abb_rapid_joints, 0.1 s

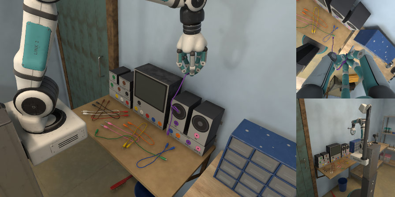R joints 32 9 90 0 69 76, 526 -295 546, 16 -11 -98, -32 -95 5, 8, tips 0 -9 145, 17 -4 145, 5 9 146, -10 13 146, -14 -6 146. Torso joints 894. Base. Camera -96 -623 853, 63 55 -55, 69 -72 7
MoveAbsJ [32.3,9.5,90.1,-0.2,69.1,75.9], vmax, fine, tool0;
g_MoveTo 7.9;
Set_thumb [0.0,-9.2,145.1];
Set_index [17.1,-3.9,145.0];
Set_middle [5.4,8.6,145.8];
Set_ring [-9.8,13.2,145.9];
Set_little [-14.3,-6.1,146.1];
Set_torso [893.6];
Set_base [0.0,0.0,0.0];

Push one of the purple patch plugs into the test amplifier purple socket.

MoveAbsJ [32.1,9.2,90.0,-0.6,69.2,76.1], vmax, fine, tool0;
g_MoveTo 0.0;
Set_thumb [0.0,1.8,138.3];
Set_index [3.1,-1.0,137.0];
Set_middle [-7.6,-6.4,132.8];
Set_ring [-1.8,-7.6,132.2];
Set_little [4.8,7.5,132.0];
Set_base [-0.2,-0.1,0.0];
